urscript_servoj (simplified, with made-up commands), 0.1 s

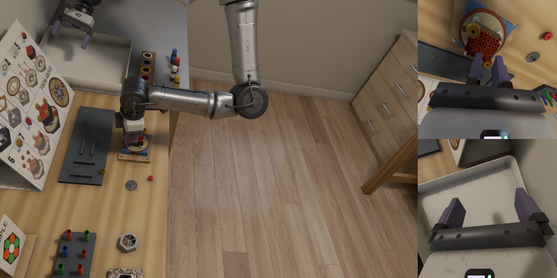R joints -62 -5 12 136 39 -33 123, 145 -257 927, 72 12 -68, 33 -92 19, 94. L joints 17 36 -54 113 34 -92 15, 344 172 879, 0 0 -100, 66 75 0, 21. Torso joints 587. Base. Camera 930 567 1657, -68 -18 -71, -47 85 23
right: servoj([-1.0870, -0.0906, 0.2098, 2.3741, 0.6730, -0.5733, 2.1551])
right: rq_move(0)
left: servoj([0.2901, 0.6284, -0.9409, 1.9688, 0.6016, -1.6051, 0.2589])
left: rq_move(197)
set_torso([0.587])
set_base([0.000, 0.000, 0.0000])

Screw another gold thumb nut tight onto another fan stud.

left: servoj([0.1852, 0.5556, -0.7913, 1.9698, 0.5236, -1.6720, 0.7003])
set_base([0.000, 0.000, -0.0002])
